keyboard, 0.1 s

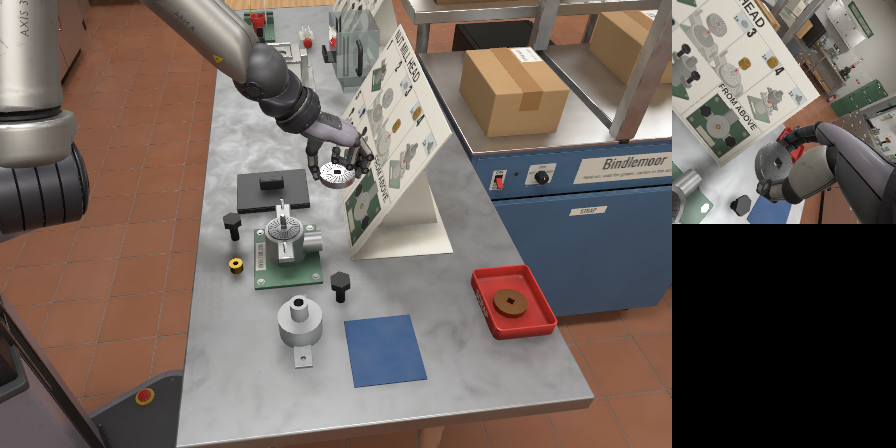R -4 469 625, 0 100 1, 99 0 17, 47, tips 13 10 105, 20 70 106, 6 70 105, -8 37 47. Base. Camera 1491, -1 68 73, 100 1 0

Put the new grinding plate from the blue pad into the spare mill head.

> x15 thumb 0 1 -1 middle 0 -1 -1 B -23 10 0.0
